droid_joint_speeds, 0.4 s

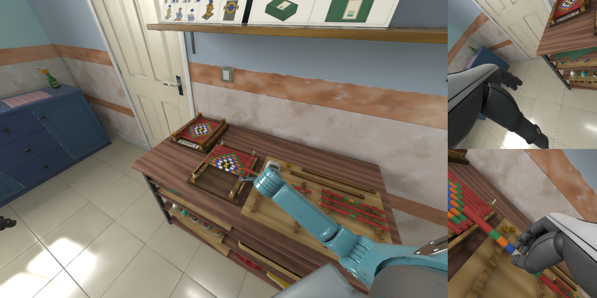R joints 8 29 -18 118 -21 -94 68, 444 -361 908, 17 -20 -96, 62 -74 27, 8, tips 15 36 124, 24 59 125, 7 59 125. L joints 119 93 -104 143 68 -73 52, 367 336 1105, 0 0 -100, -100 0 0, 96, tips 15 12 123, 21 -106 124, 4 -106 125. Torso joints 366. Base. Head -22 41. Camera 127 -31 1431, 70 -28 -65, -37 -93 0

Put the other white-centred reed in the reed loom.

[0.55, -0.51, -0.49, -0.76, -0.64, 0.11, 0.17, 1.00, 0.002, 0.013, -0.007, -0.001, -0.005, -0.002, 0.000, -0.005, -0.003, 0.00, 0.00, 0.00, 0.00, 0.00, 0.00, 0.00, 0.00, 0.000, 0.000, 0.000, 0.000, 0.000, 0.000, 0.000, 0.000, 0.000, 0.000, 0.000, 0.000, 0.000, 0.00, 0.00]
